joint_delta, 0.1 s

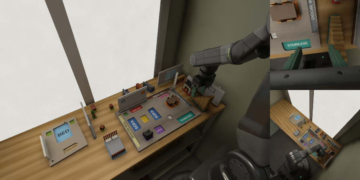R joints 19 26 101 1 53 -13, 416 -193 152, 0 1 -100, -11 -99 -1, 58. Torso joints 445. Base. Camera 130 400 731, 60 -38 -70, -55 -84 -2

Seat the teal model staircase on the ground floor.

R554475518494506460500 B500500500
